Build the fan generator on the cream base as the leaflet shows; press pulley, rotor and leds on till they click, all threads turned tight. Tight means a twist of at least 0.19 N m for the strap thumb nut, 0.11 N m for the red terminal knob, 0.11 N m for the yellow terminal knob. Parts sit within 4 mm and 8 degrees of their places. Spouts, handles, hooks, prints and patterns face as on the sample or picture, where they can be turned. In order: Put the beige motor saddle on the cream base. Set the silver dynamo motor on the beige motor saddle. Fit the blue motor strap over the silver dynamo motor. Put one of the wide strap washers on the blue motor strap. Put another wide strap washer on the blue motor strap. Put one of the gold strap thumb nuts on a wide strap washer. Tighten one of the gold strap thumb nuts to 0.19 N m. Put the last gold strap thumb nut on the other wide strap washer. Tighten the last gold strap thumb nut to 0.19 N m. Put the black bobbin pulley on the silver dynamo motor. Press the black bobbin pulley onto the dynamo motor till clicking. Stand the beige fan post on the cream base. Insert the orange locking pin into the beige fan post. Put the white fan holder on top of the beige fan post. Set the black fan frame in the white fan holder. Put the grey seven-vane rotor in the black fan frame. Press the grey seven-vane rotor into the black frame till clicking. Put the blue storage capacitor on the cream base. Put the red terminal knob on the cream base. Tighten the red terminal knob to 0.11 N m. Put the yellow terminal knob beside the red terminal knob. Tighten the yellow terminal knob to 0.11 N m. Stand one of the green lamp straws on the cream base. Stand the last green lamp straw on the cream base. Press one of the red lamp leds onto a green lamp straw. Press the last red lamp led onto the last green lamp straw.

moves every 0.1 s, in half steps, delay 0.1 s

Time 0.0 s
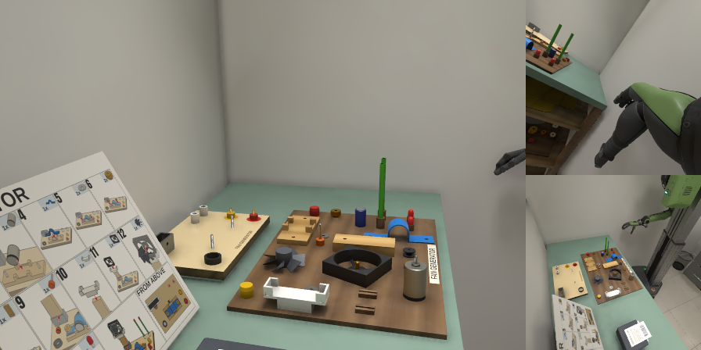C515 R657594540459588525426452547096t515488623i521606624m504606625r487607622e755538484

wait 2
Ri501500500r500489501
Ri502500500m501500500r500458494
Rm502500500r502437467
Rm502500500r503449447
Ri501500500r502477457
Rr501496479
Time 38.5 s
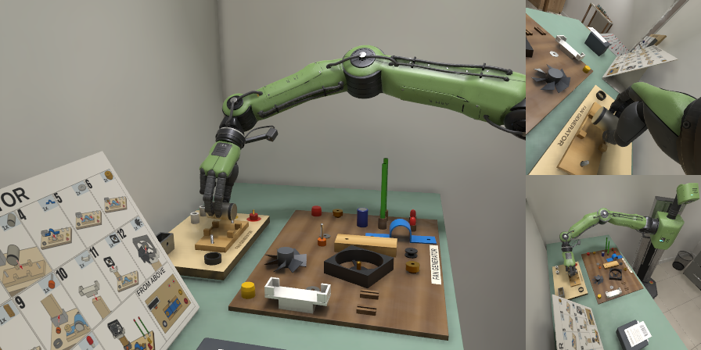C515 R472586489484599493469488406030t516523624i524568625m507568625r490543555e553520515

hold
hold
hold
R500504500502500498500
R500506502504502499500
R500508502504502499500
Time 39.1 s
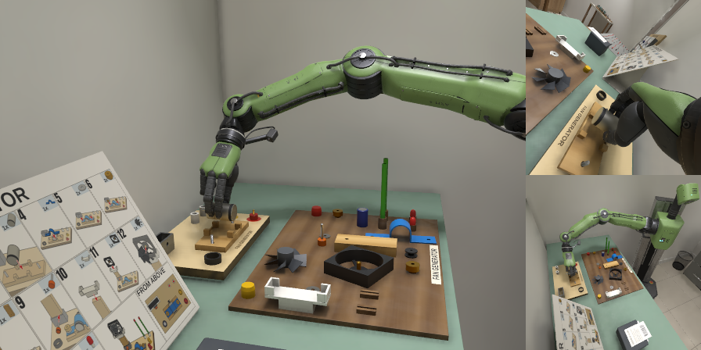C515 R472586489485599494469489405030t515523624i524568625m507568625r490543555e552520514

R500506500502502498500
R502504500
hold
hold
hold
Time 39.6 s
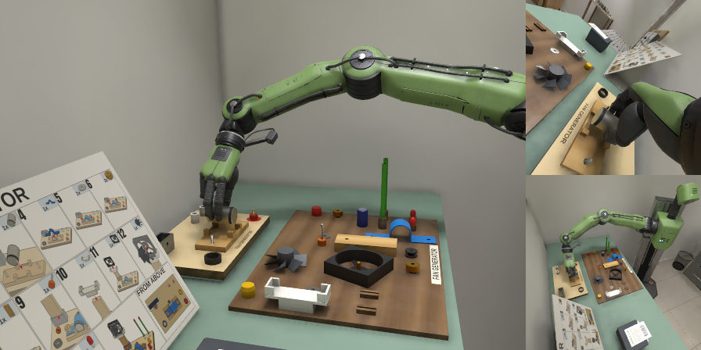C515 R472588489486599495468491406030t515523624i524568625m507568625r490543555e552520514

R500502500
R500512500e498512498
R500522498e499524496
R500520500e499524496
Rt503529491
hold
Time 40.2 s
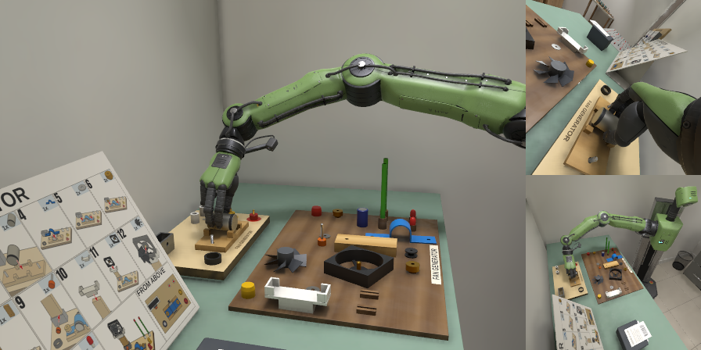C515 R472592489486599495468491406030t515523624i524568625m507568625r490543555e552524514

R502498498502500500500
hold
hold
hold
R502504498e500506500
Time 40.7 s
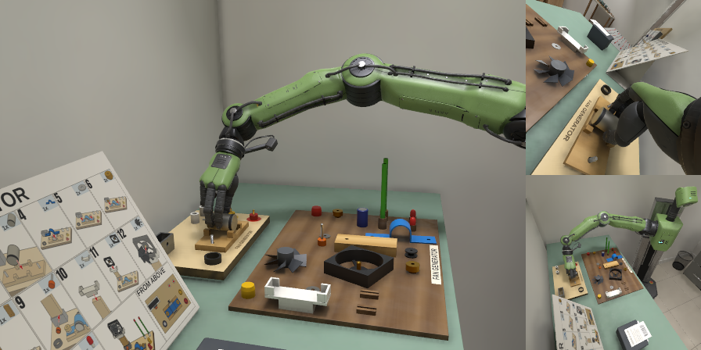C515 R472592489486599496468492406030t515523624i524568625m507568625r490543555e552524513

R502510498e500514500
R500512500e500514500
R500504500
hold
hold
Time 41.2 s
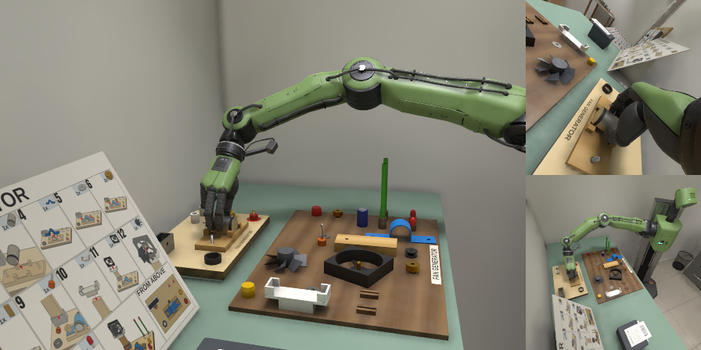C515 R472593489486599496468492406030t515523624i524568625m507568625r490543555e552526513

Rt503522494i499489497m499489496
Rt501508499i500496499m500496499
R500500500t500499500i500501500m500501500
Rt500498500i500502500m500502500
Rt500497500i500503500m500503500
Rt500496500i500504500m500504500
Rt500493500i500508500m500510500r500498505
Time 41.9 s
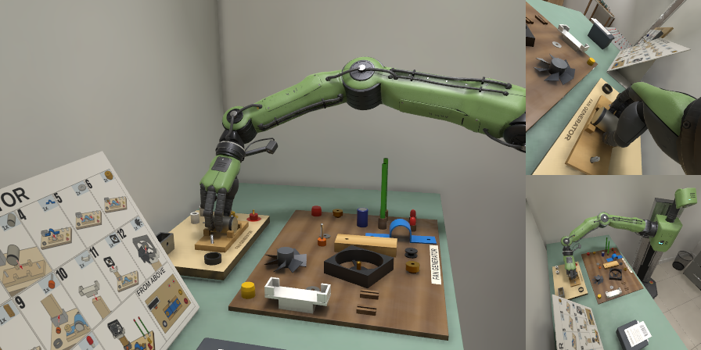C515 R472593489486599496468492406036t516520625i524571625m507571626r490543555e552526513

Rt500495500m499510500r500499505
Rt500498500m499509499r500499505
Rm499501500r500499506
Rm500498500
Rm500497500r500499504
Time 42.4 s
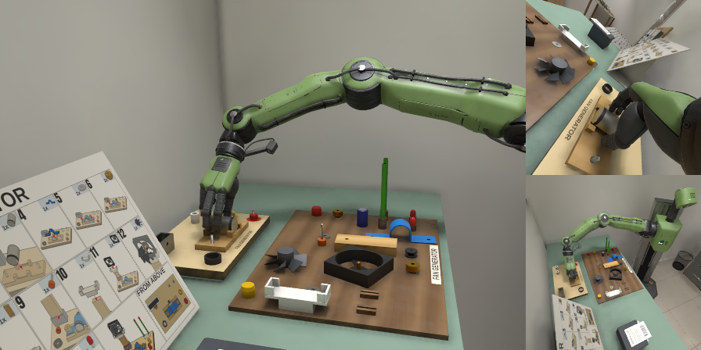C515 R472594489486599496468492406050t515515625i524578626m506581625r490541563e552526513

hold
Rm500499500r500500501
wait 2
R502496500
R502490500e500490500
R500478500e500478500
R502468498e500468500
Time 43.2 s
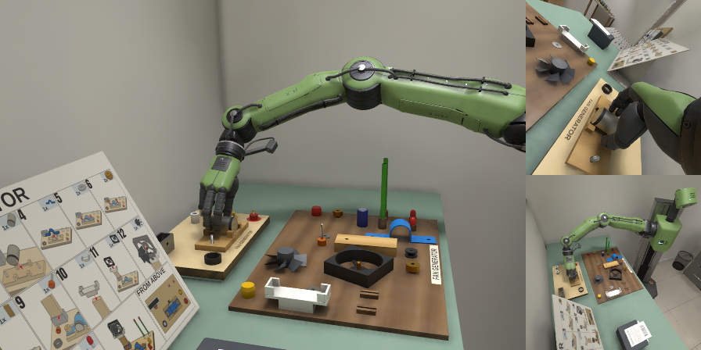C515 R472592489486599496468492406048t515515625i524578626m506578625r490540566e552524513

R502460498e500460500
R502450498e500452500
R500440500e500450498
R500440500e498450498
R502446500e500452498
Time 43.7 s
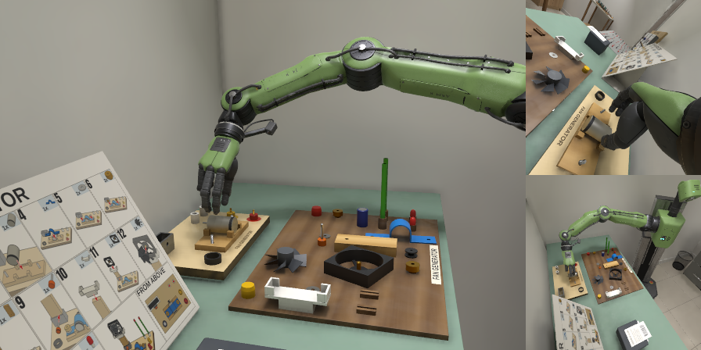C515 R472580489486599496468492406048t515515625i524578626m506578625r490540566e552512513

R502452500e500454500
R502452500e500454500
R502452500e500454500
R502452498e500454500
R502450498e500454500
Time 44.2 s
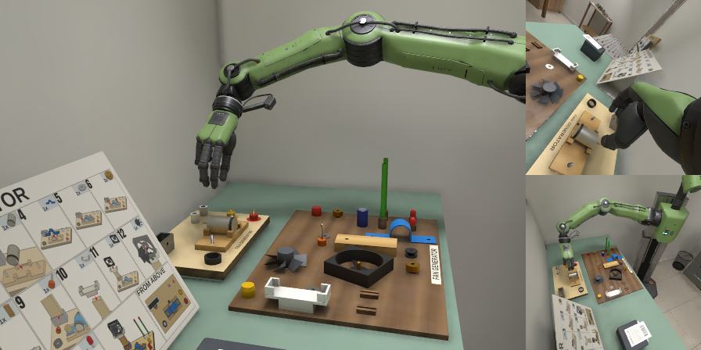C515 R472567489486599496468492406048t515515625i524578626m506578625r490540566e552499513

R502452498e500454500
R502450500e500454500
R502454500e500454500
R502452500e500454500
R502454498e500454500
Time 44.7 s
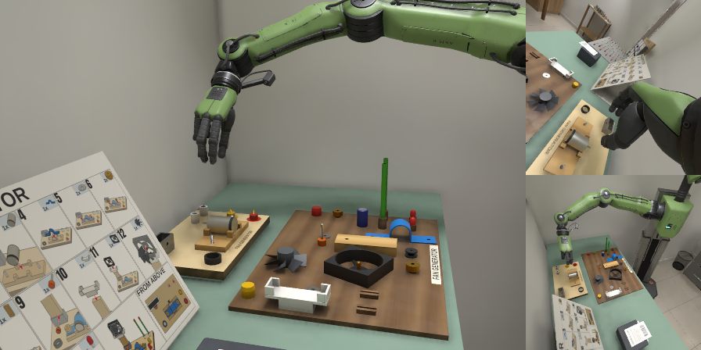C515 R472553489486599496468492406048t515515625i524578626m506578625r490540566e552487513

R502452500e500454500
R502452500e500454500
R502456500e500454500
R502464498e500456502
R502476498e500470502
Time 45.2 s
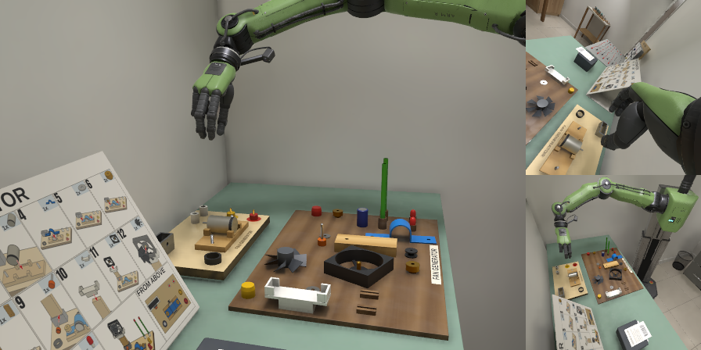C515 R472543489486599496468492406048t515515625i524578626m506578625r490540566e552475513

hold
R500498500
hold
hold
hold
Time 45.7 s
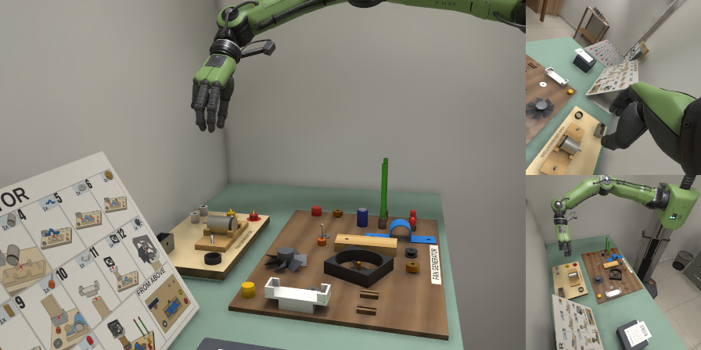C515 R472541489486599496468492406048t515515625i524578626m506578625r490540566e552473513

hold
B500500507
R500498500 B500500522
R501498496 B500500542
B500500557
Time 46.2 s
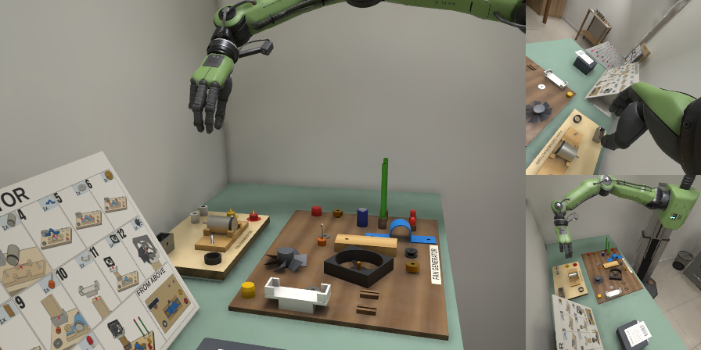C515 R471540479486599495473491404048t515515625i524578626m506578625r490540566e549473507

B500500564
R501498494 B500500561
B500500551
B500500535
R501500506 B499500517
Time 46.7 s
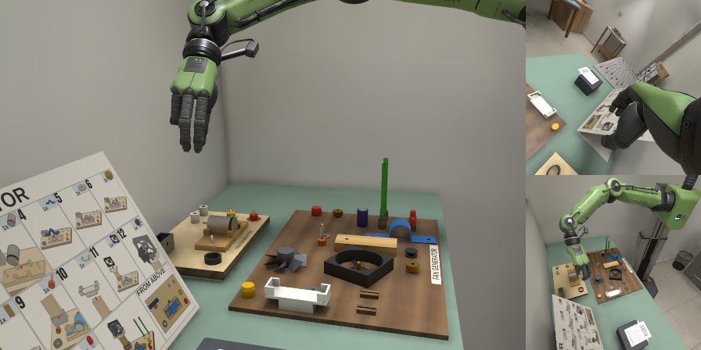C515 R470540438487599493493492401048t515515625i524578626m506578625r490540566e541473483

B495500512
R499500508 B488500519
R502496502 B485500526
B488500520
R502498498
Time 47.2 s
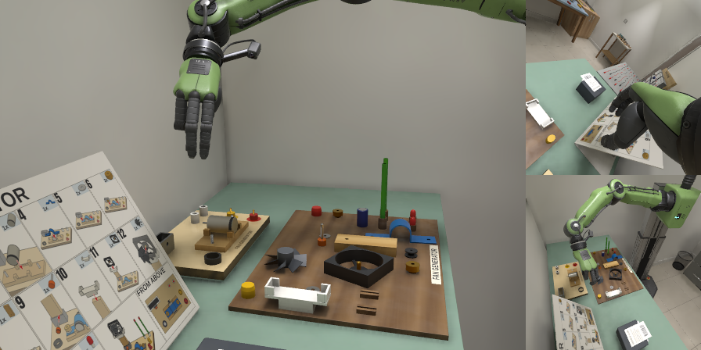C515 R474540431488599492499492400048t515515625i524578626m506578625r490540566e542473479

hold
R496504499
hold
hold
hold
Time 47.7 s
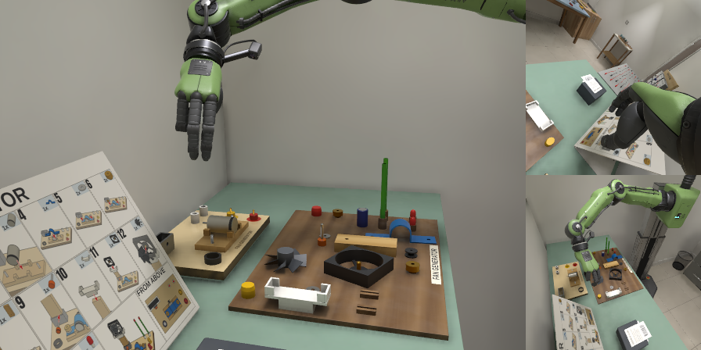C515 R474540431488599492499492400048t515515625i524578626m506578625r490540566e542473479

hold
hold
R503530490498510500500t500495500i500505500m500505500
R511562481496522497500t500494500i500507500m500506500
R522586475494530497500
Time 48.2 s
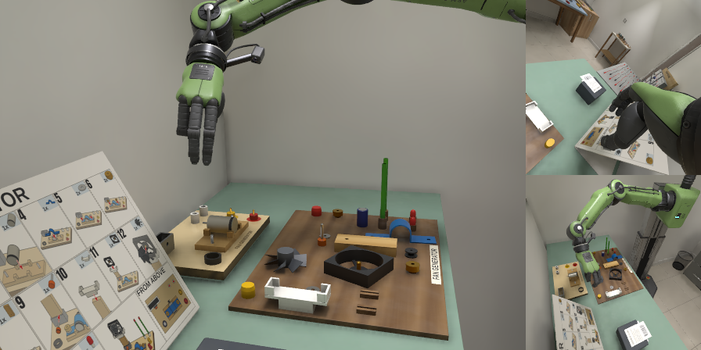C515 R474546429488599492492491401055t515512625i524582626m506582625r490540566e542474480

R528594474494536499500m500503500
R538598475494538499500
R545594482496540501500
R549586493495540503500
R552578501497540506500
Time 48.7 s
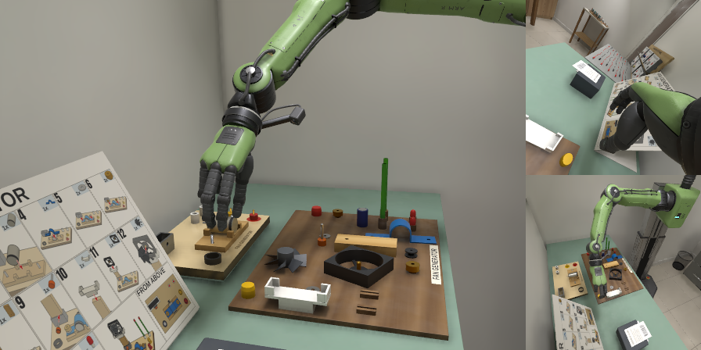C515 R486573424485598492456486411061t515509625i524585626m506585625r490540566e543481487

R557568510499538508500
R562560519499538508500
R567552526501540508500
R570542532503540508500
R578532537505538507500
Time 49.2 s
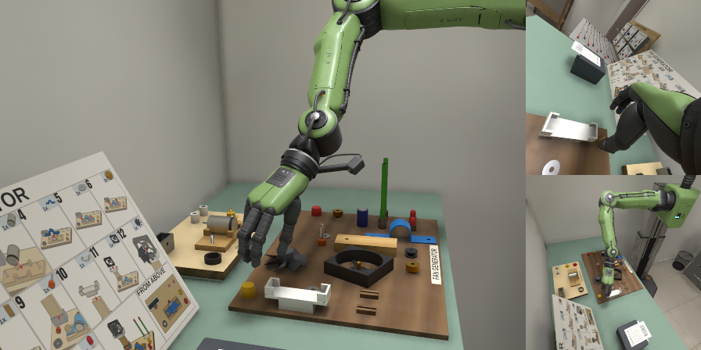C515 R501586429477597498432483429061t515509625i524585626m506585625r490540566e546491497

R581522542505538507500
R586514548507540505500
R589506557507540505500
R590502563508538503500
R587500571508538501500
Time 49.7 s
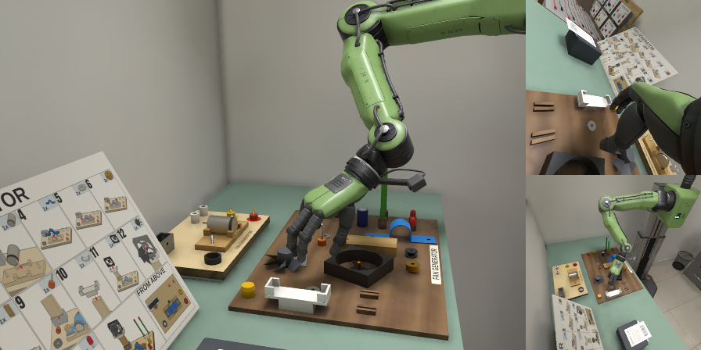C515 R523589442475596512412482456061t515509625i524585626m506585625r490540566e551500506

R584500578510538499500
R581502582510540499500
R577504586510540497500
R575506587511538495500
R573506583513538496500
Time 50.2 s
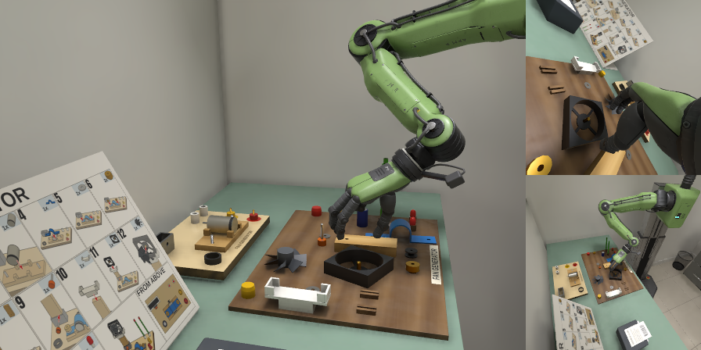C515 R544589463483595527402486487061t515509625i524585626m506585625r490540566e560509516

R574506579515538494500
R575506573515536492500
R573504567515532492500
R563502553513526492500
R551500539511520493500
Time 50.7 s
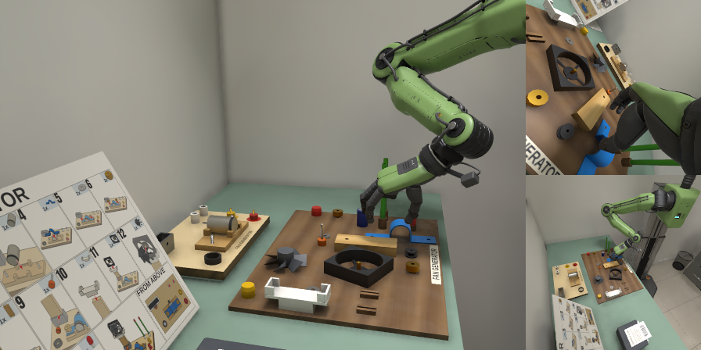C515 R563590482499591541401492515061t515509625i524585626m506585625r490540566e576521527

R529500520507512495500
hold
hold
hold
hold
